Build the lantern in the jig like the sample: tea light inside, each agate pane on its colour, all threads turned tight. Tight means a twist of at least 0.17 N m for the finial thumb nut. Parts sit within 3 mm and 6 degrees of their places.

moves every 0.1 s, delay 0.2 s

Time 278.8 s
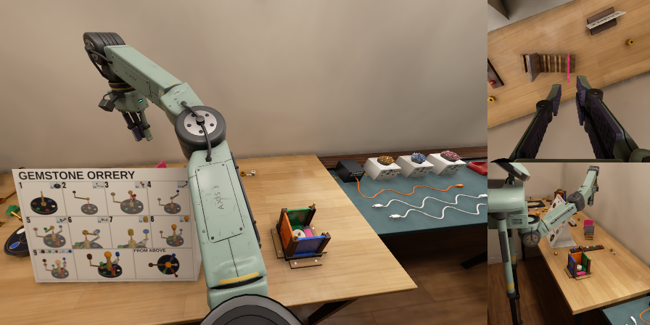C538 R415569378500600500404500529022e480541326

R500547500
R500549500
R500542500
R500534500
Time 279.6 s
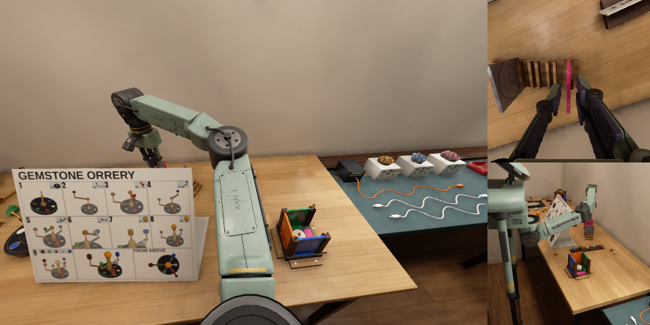C538 R415602378500600500404500529022e492556334

hold
hold
hold
R500500500500500500478
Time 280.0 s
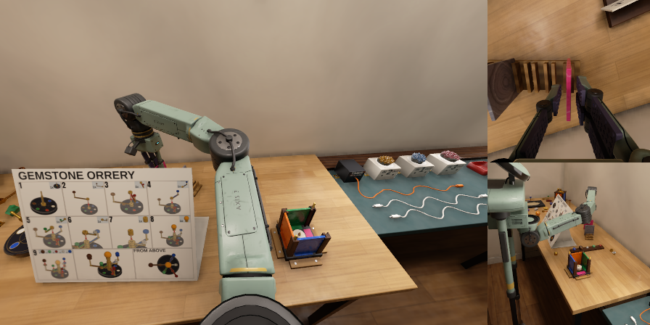C538 R415606378500600500404500529022e493558334

hold
hold
hold
hold
hold
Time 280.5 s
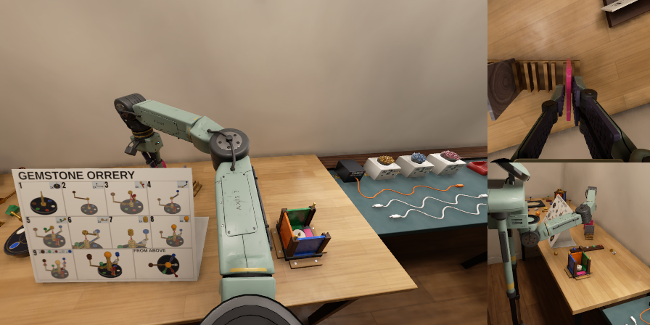C538 R415606378500600500404500529011e493558334

hold
hold
R500494500
R500484500
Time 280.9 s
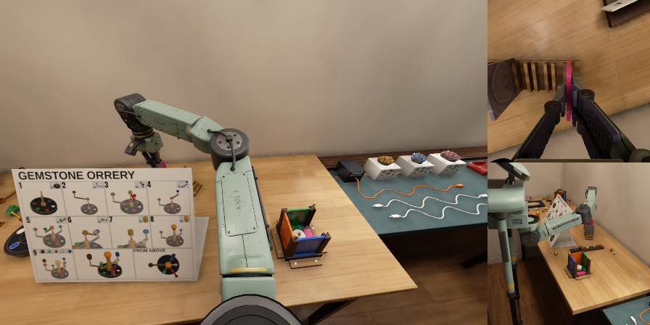C538 R415606378500600500404500529005e493558334

R500469499
R502457498500501500500
R509451496500505500500
R520453491500511500500
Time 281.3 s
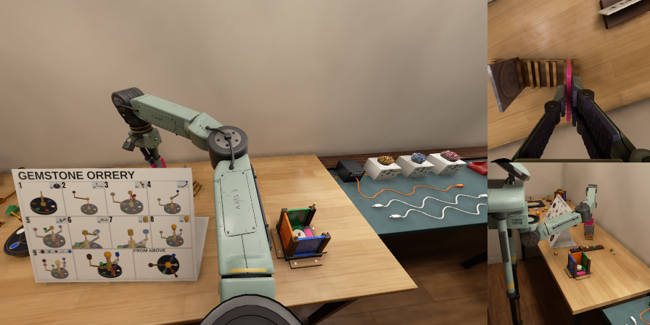C538 R415601378500600500404500529005e492555333

R532463486500518500500
R542476481500524500500e547479493
R548487479499527500500e554482491
R551494478499528499500
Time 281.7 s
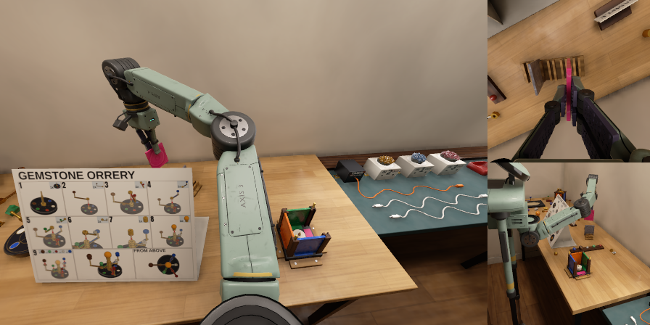C538 R420582375500600500408499539005e498545330

R550496477499528500500
R550497477499529500500e553497486
R551497477499529500500e551503486
R550498478499528500500
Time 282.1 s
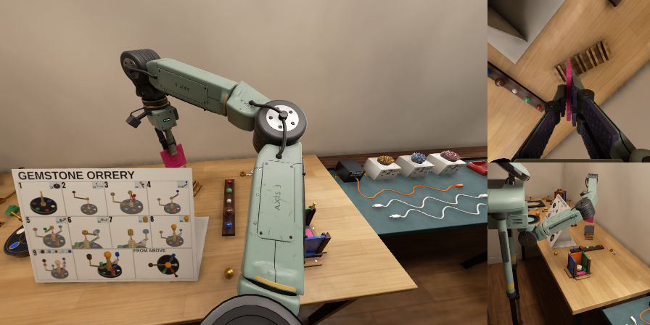C538 R443576365500600501433499575005e521538325

R550497478499528500500
R551496477499529500500
R551497476498530500500
R550497477498529500500e540507472
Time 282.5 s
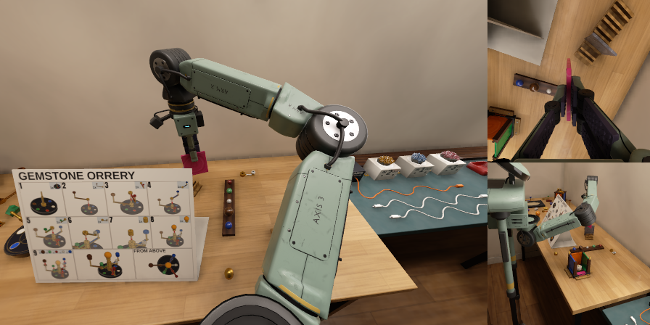C538 R462576357500600501464499593005e543538317

R550497478499528499500e539510470
R551497478499528499500e537505463
R551496477499529500500
R550496477500529500500
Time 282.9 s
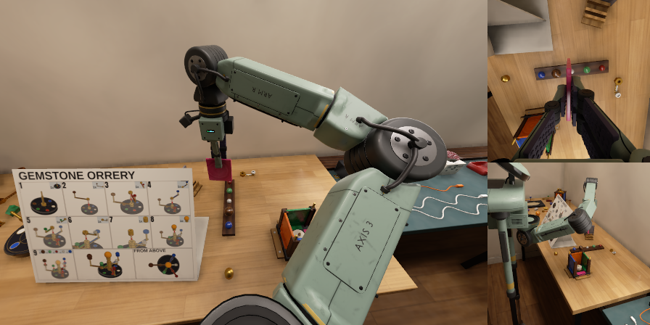C538 R486574346500600501511499599005e561539303

R550497478500528500500
R550497478499528500500
R551497477499529500500
R551496477499529500500
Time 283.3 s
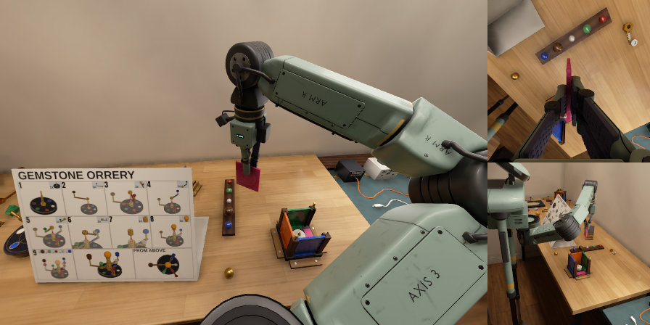C538 R507572336500600501551499586005e575538283

R549496478499528500500e515507454
R550496478499528499500e512509455
R550497477500528499500
R549497478500528500500
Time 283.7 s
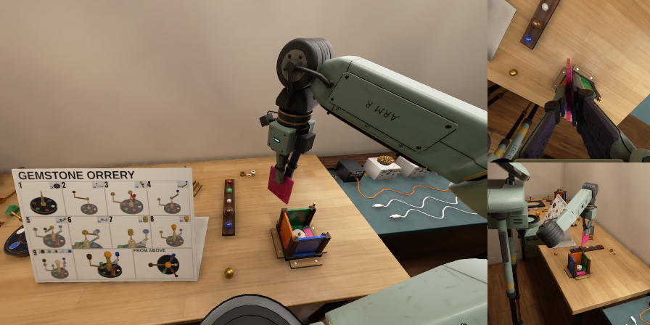C538 R528571327499600500582500558005e583540261

R544502481500525500500
R533512485500519500500
R520520491499511499500
R509521496499505499500
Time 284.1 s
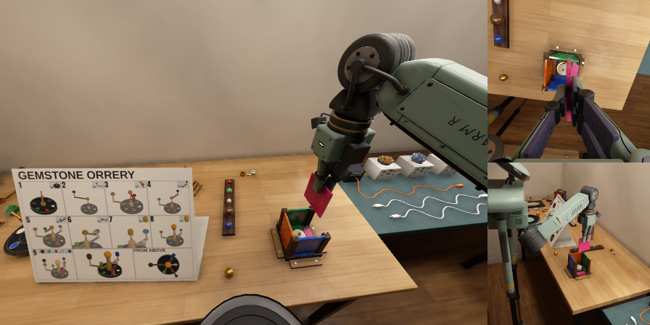C538 R547569318499600501597500525005e585544242

R502517500
R500511500
R500506500
hold
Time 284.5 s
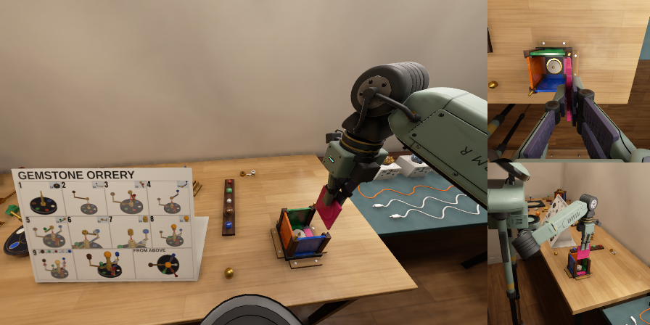C538 R554578315500600500599500511005e587548237

hold
hold
R500501500
R500503500
R500504500
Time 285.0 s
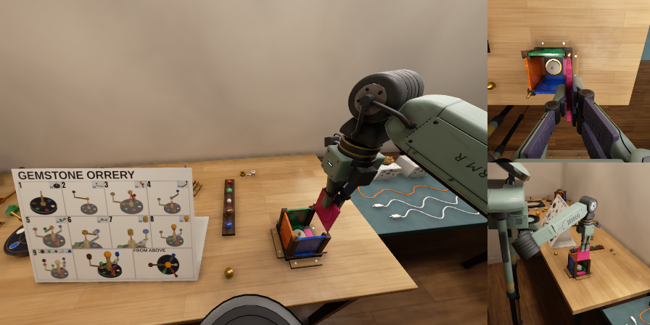C538 R554580315500600500599500511005e587548237

R500505500
R500505500
R500504500
R500502500
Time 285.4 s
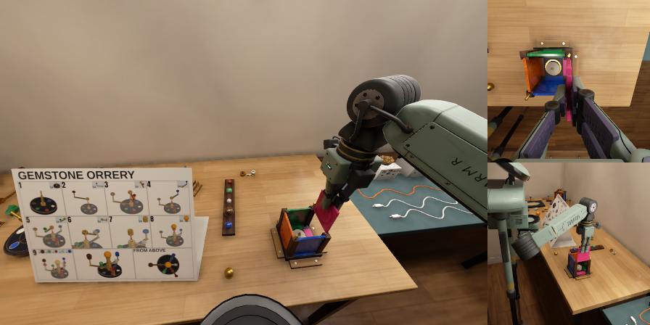C538 R554582315500600500599500511005e587549236

R500501500
hold
hold
hold
R500508500
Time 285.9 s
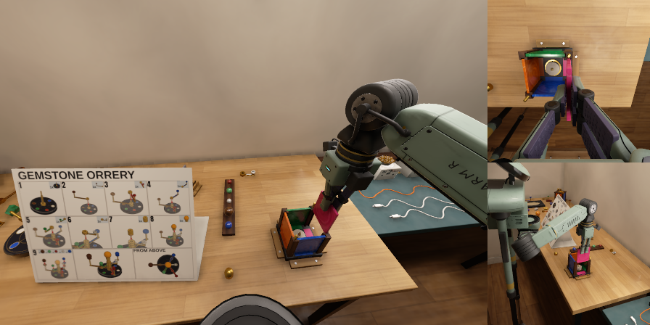C538 R554583315500600500599500511005e587550236

R500517500
R500525500e498498490
R499528500e497494488
R500528500e500501492
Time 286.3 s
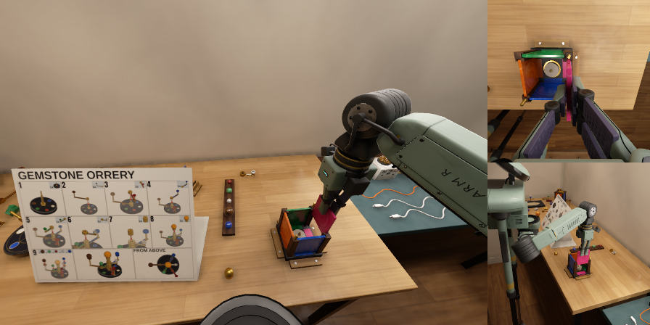C538 R554588315500600500599500511005e588552236

R500526500
R500522500
R500515500
R500510500
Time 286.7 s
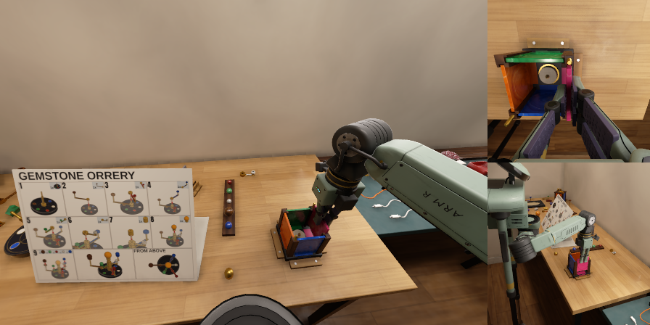C538 R554599315500600500599500511005e588552233

R500506500
R500503500
hold
hold
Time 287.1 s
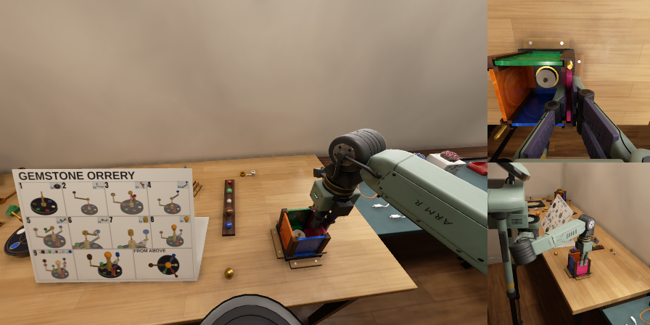C538 R554604315500600500599500511005e588555233

R500500500500500500534
hold
hold
hold
hold
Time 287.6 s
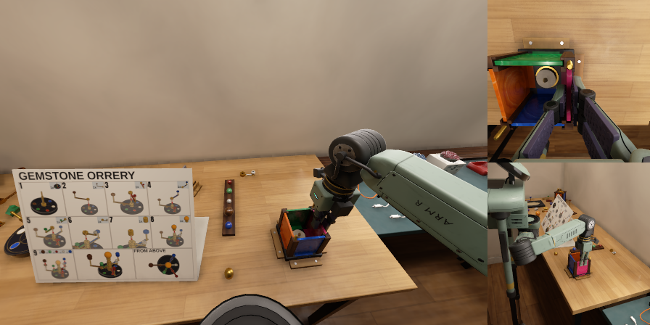C538 R554604315500600500599500511007e589555233

hold
hold
hold
R500495500
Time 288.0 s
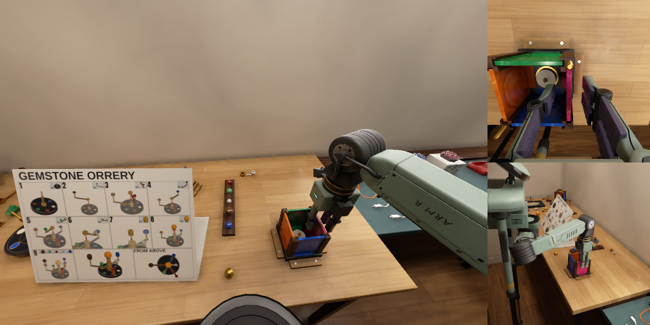C538 R554604315500600500599500511039e589555233

R500485500
R500472498
R499461495
R496461489
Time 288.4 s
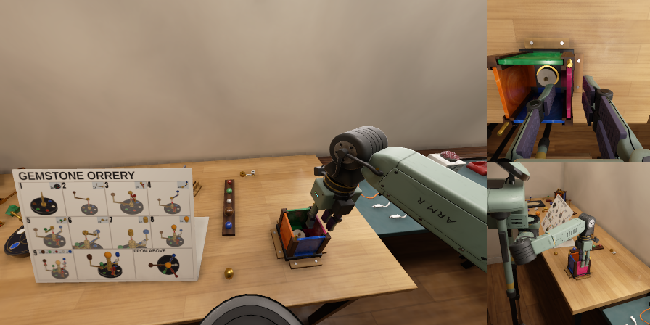C538 R554601315500600500599500511040e588554233

R493472480
R492483477
R493490479
R495494484
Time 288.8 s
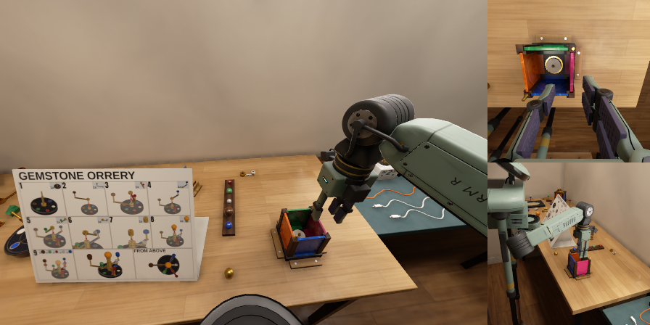C538 R553587312500600500599500511040e585548229

R497496490
R499497496
hold
R500500500
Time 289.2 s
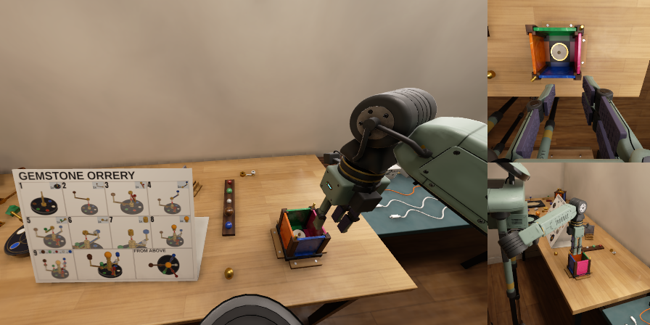C538 R550583303500600500599500511040e584547224

hold
hold
B499501500
B499502500
B498505500
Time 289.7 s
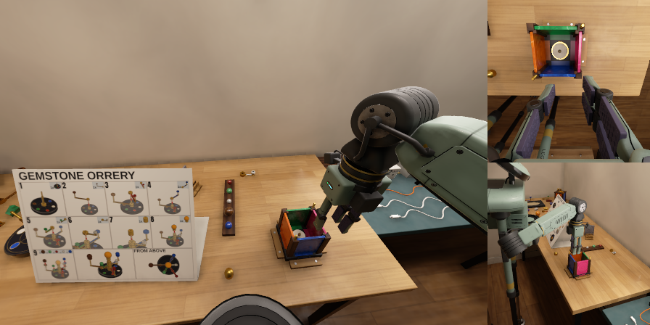C538 R550583303500600500599500511040e584547223

B498508500
B497511500
B496513500
B494515500
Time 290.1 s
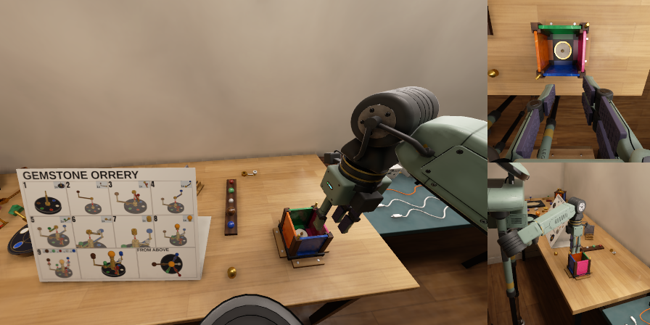C538 R550583303500600500599500511040e584547223

B493518500
B493521500
B493523500
B492525500
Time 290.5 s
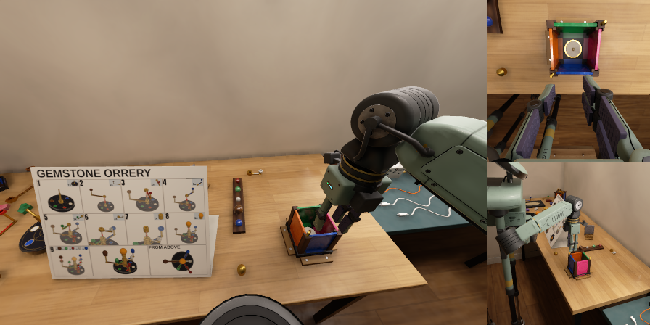C538 R550583303500600500599500511040e584547224

B491527500
B490529500
B489532500
B488534501
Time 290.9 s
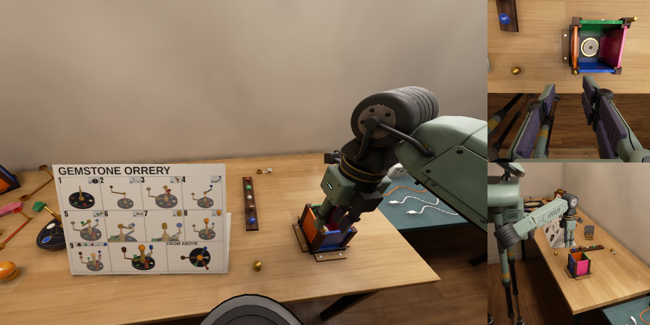C538 R550583303500600500599500511040e585547224

B488535501
B488536500
B487538500
B487539500
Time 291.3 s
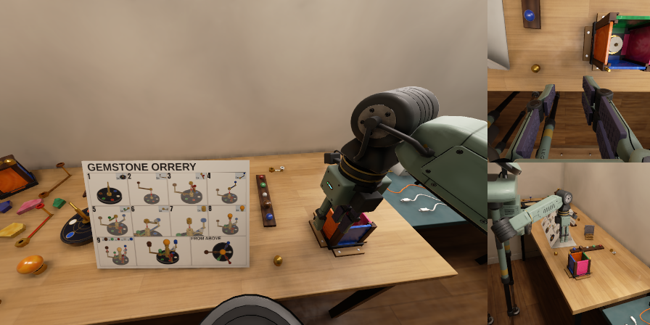C538 R550583303500600500599500511040e584547224

B486542500
B485543500
B485543500
B485545500
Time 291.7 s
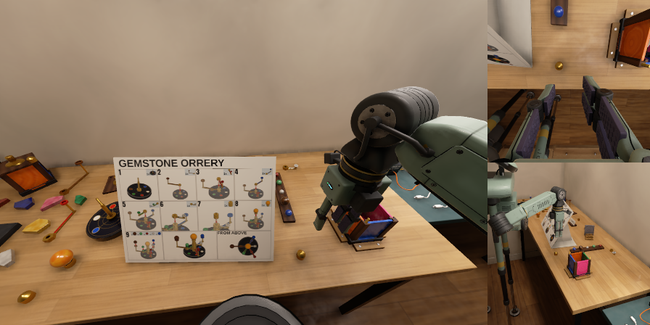C538 R550583303500600500599500511040e586547224

B485545500
B484546501
B484546501
B484547500
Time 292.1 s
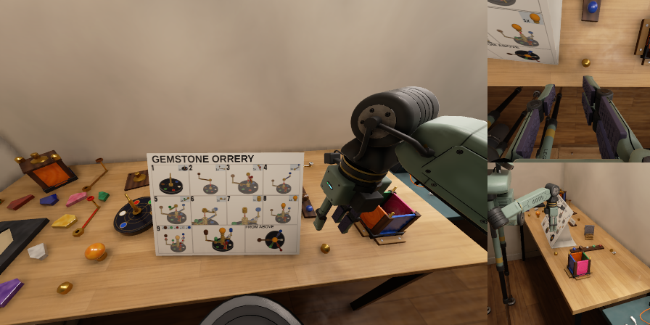C538 R550583303500600500599500511040e584547223

B484548500
B484547500
B484547500
B485545500
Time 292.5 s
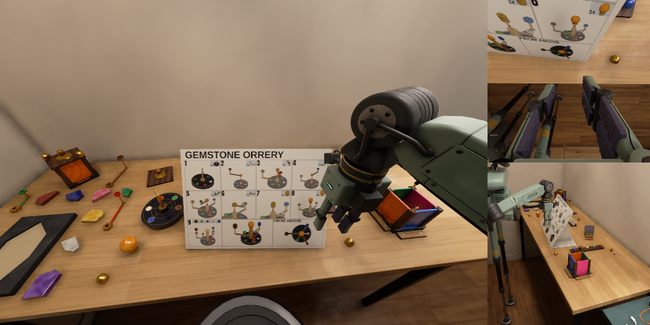C538 R550583303500600500599500511040e586547224

B485545500
B485545500
B485545501
B485544501
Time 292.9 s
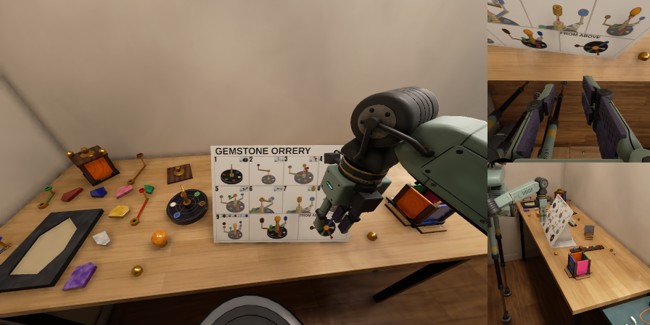C538 R550583303500600500599500511040e583547223

B485543500
B486542500
B486541500
B487538500
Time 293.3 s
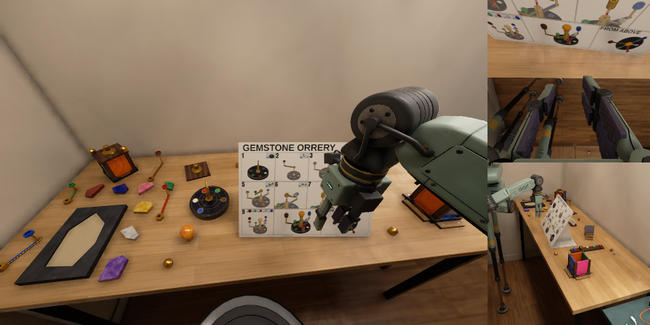C538 R550583303500600500599500511040e586547224

B488536500
B488535500
B488534500
B489532500
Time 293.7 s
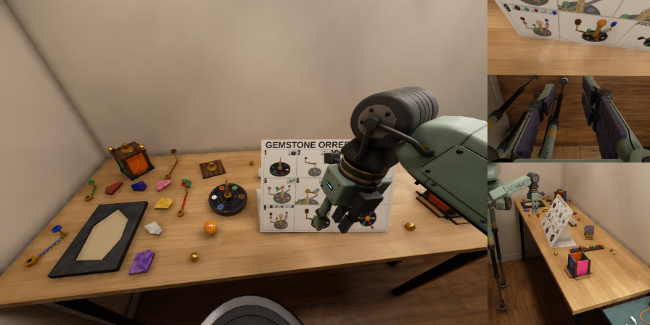C538 R550583303500600500599500511040e584547224

B490529500
B491527500
B492526500
B492523501
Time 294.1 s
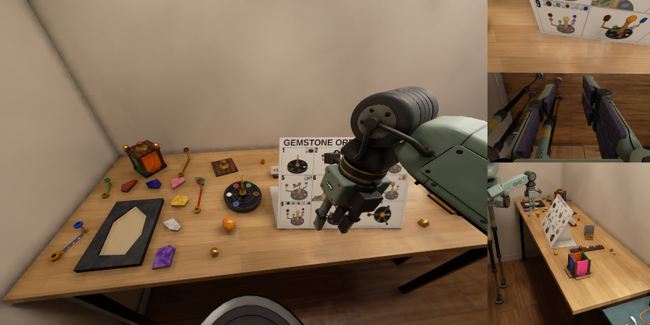C538 R550583303500600500599500511040e585547224

B493521501
B494518500
B495516500
B495513500
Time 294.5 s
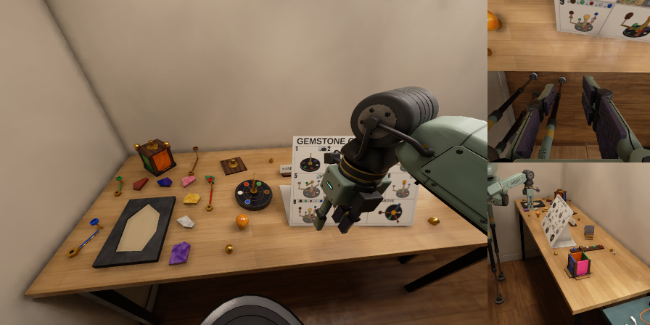C538 R550583303500600500599500511040e584547224

B496511500
B497508500
B498505500
B499503500
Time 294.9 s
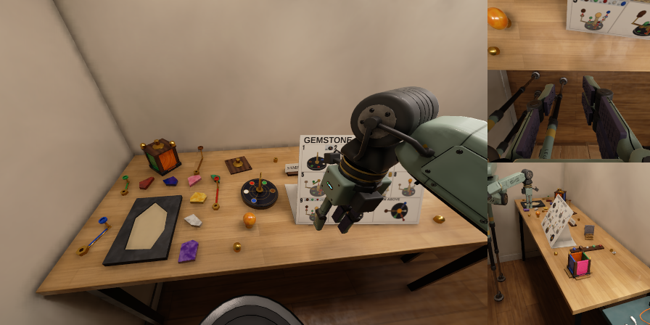C538 R550583303500600500599500511040e584547224

hold
hold
hold
R499500501
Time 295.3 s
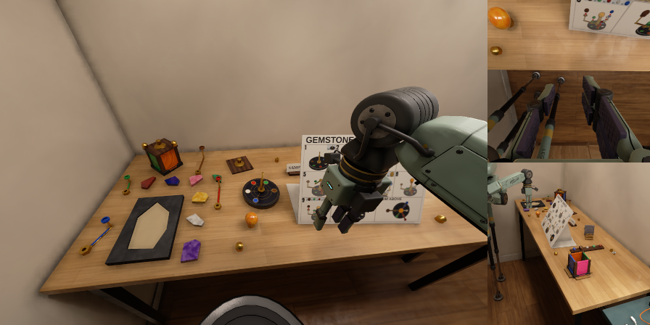C538 R550583303500600500599500511040e584547223

R492501507500503500500
R484502515500507500500
R474502525500510500500e504491536
R466503533500513500500e508497553
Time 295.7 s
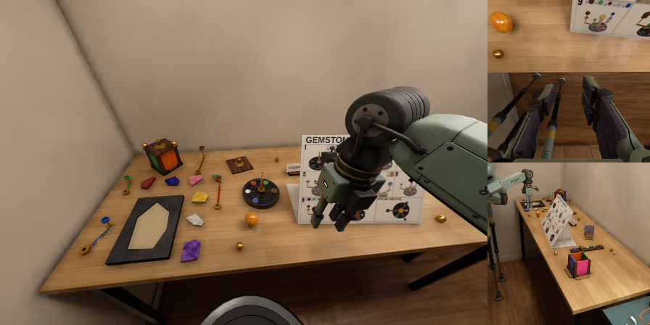C538 R548583305500600500600500508040e584546225

R463504536500515500500e505497559
R462504536501515500500e501498560
R460503537501515500500e494494559
R461504537501515501500e490497558
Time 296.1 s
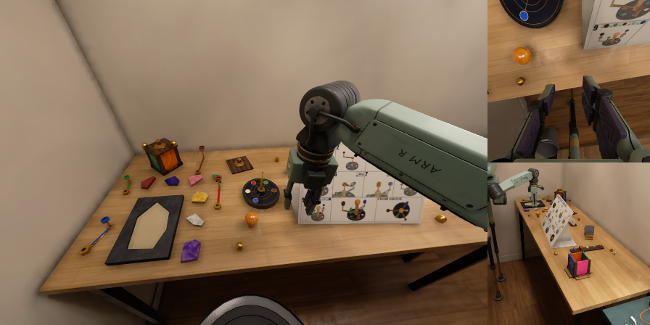C538 R536584317500600499600499491040e585543244

R461504537501516500500e486496555
R461504537501516500500e483500556
R461504539501516500500e479500555
R463504541501516501500e478507554
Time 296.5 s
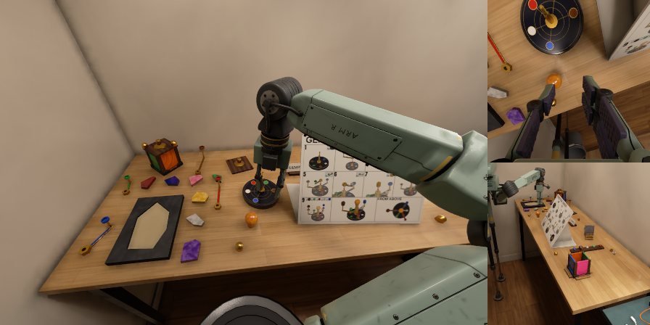C538 R519586333501600499595499469040e581541270

R467505543501516501500e475504548
R471507545501517501500e473502542
R476508549501518500500e473511543
R482509550501517500500e474514539
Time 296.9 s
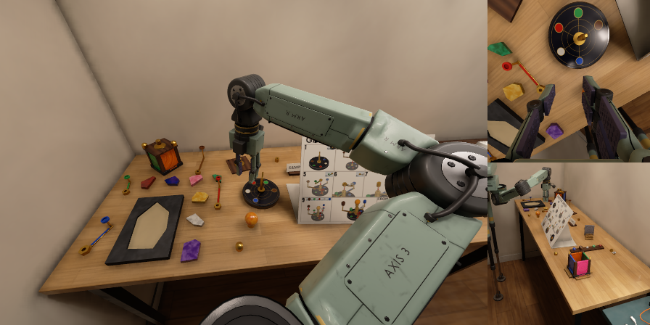C538 R502588352500600499583499445040e571542293

R488511552501517500500e474511533
R493511553501517500500
R499512554501516500500
R503513553502515500500
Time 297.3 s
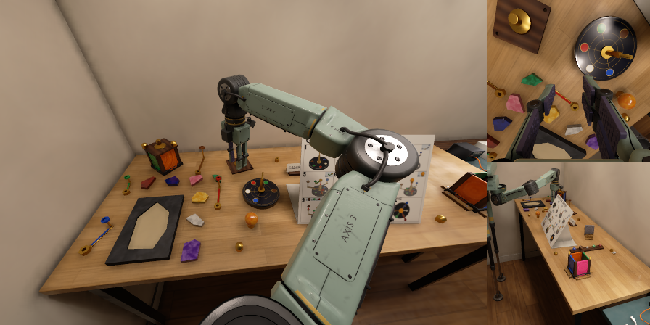C538 R494592373500600499567499426040e559546310

R505513552502515500500
R505512552501515500500
R505514544501513500500
R504516535502510500500
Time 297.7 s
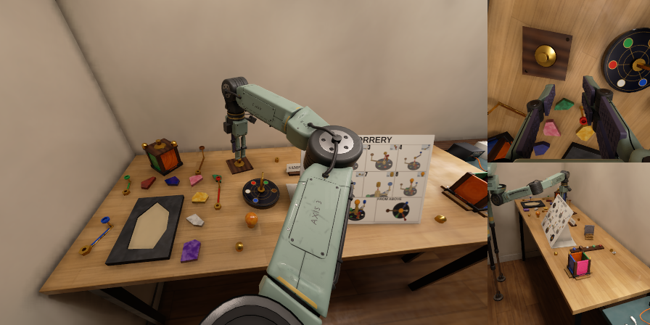C538 R495597396500600499548499412040e546550321

R504517521502506500500
R503518511501503500500
R503515505
R501509502
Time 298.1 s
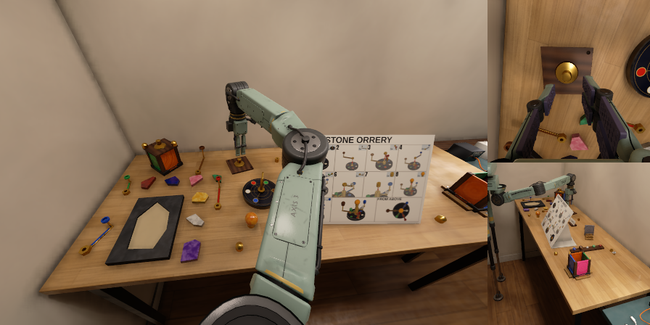C538 R495603408500600500537500407040e535555328

hold
R501501500
hold
hold
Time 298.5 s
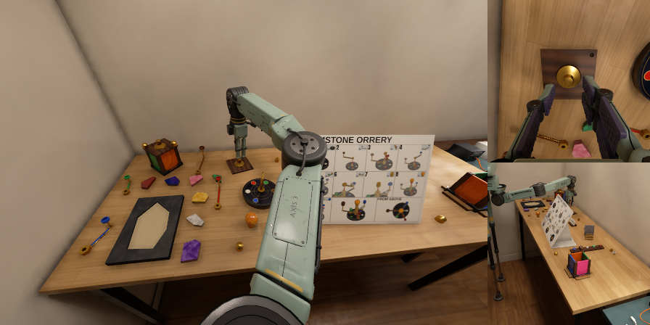C538 R496607409500600500536500407040e536557329

R500511500
R500521500500501500500
R500525500
R500522500
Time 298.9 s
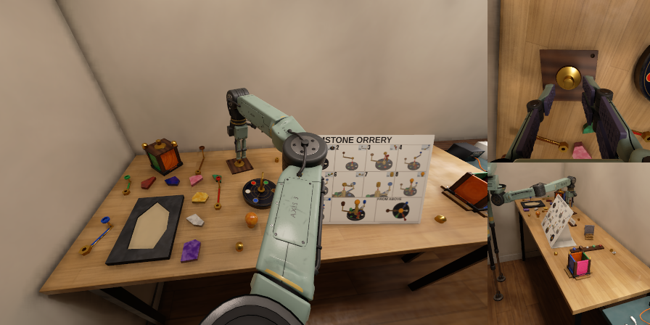C538 R496610409500600500536500407040e536557329

R500516500
R500510500
R500504500
hold
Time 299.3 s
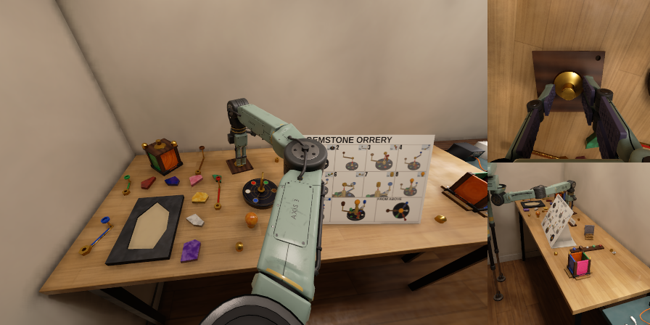C538 R496618409500600500536500407040e538562329

hold
R500500500500500500474
hold
hold
hold
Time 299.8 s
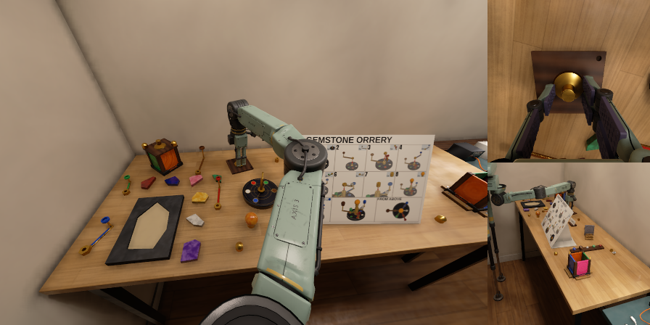C538 R496619409500600500535500407039e538562329

hold
hold
hold
R500500500500500500492
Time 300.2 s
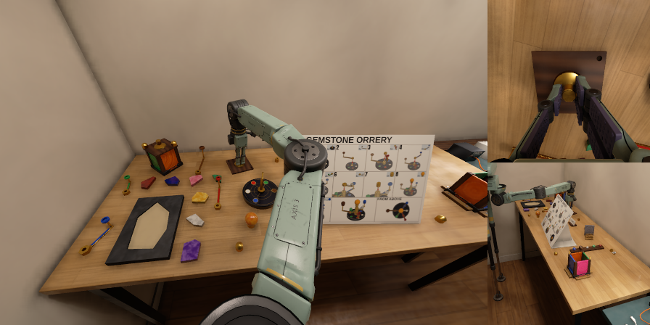C538 R496619409500600500535500407019e538562329

R500494500
R500483500
R499469496
R497457490500500500504
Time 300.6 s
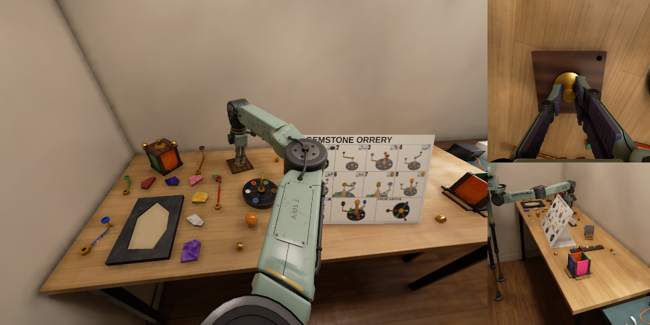C538 R496618409500600500535500406018e538562329

R495453479
R492458467500501500500
R489469457500502500500
R487478451499502500500
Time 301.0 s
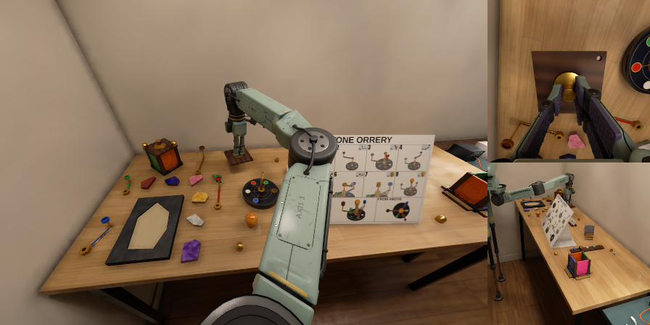C538 R494600403500600500535500406018e539553326

R486483447499502500500
R487485447499502500500e521487479
R488486446499503500500e520496483
R490486446e520501485
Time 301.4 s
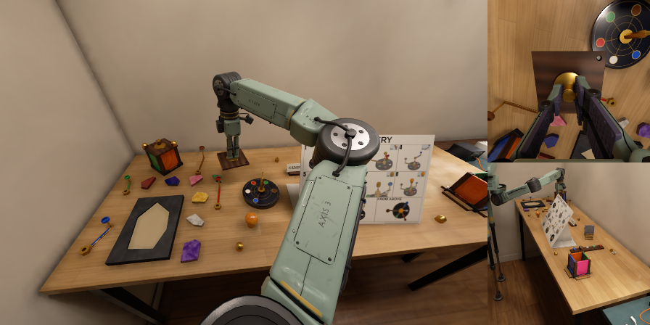C538 R489591382500600501532501405018e548544317

R496485445499503500500e521498481
R504484445499503501500
R514485448498503501500
R524486451498503500500
